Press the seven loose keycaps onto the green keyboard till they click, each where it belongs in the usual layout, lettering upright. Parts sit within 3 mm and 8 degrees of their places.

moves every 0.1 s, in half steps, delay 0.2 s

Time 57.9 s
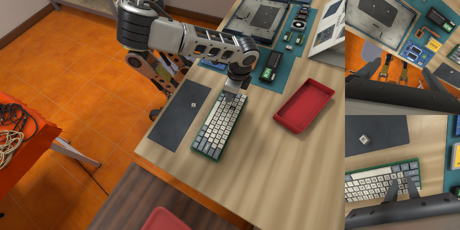C562 R537641340500600500547500588024e471559336 L554587436500600500477500403110e547545506

R419502496500472500500
R423506498501472502500
R427510500501472502500e416650511
R432512499498476501500e432640526
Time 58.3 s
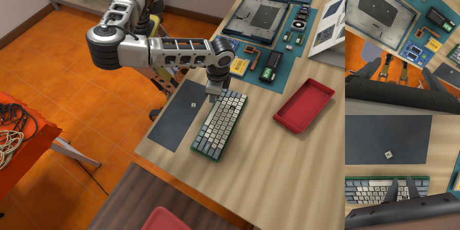C562 R520640339501600500528500596024e450570332 L554587436500600500477500403110e547545506

R444510495500482503500
R462508496500488503500
R480506497
R493506498
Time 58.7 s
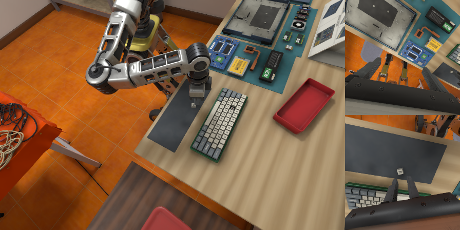C562 R507642339501600500511499599024e435598336 L554587436500600500477500403110e547545506

R499504498
hold
hold
R498520501
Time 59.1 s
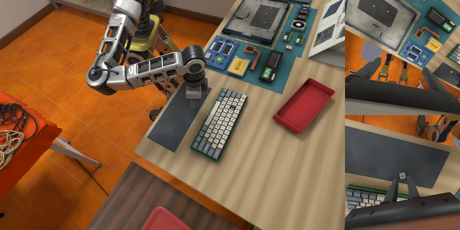C562 R504643339500600500509500600024e433600338 L554587436500600500477500403110e547545506

R498536501
R500536500500502500500
R502526499500502500497
R500516500
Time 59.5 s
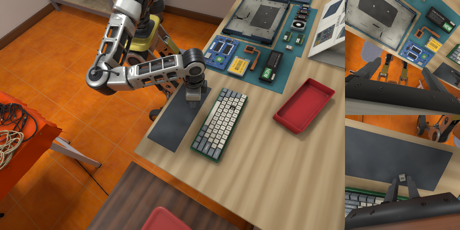C562 R504647339500600500509500600024e432601338 L554587436500600500477500403110e547545506

R500508500
hold
hold
R500500500500500500494
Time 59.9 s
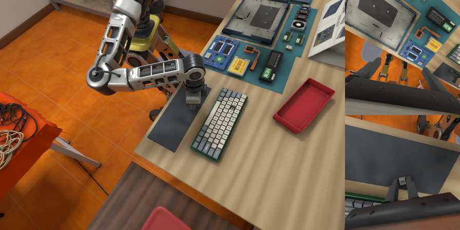C562 R504651339500600500510500600021e432601338 L554587436500600500477500403110e547545506

hold
R500500500500500500492
R500502500500500500492
R500504500500500500492
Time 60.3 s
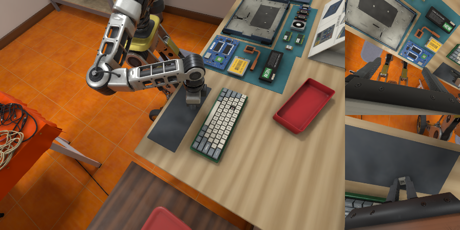C562 R504651339500600500510500600017e432601338 L554587436500600500477500403110e547545506

hold
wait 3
R499486498
R502470499500502500500
R509458498500512500500
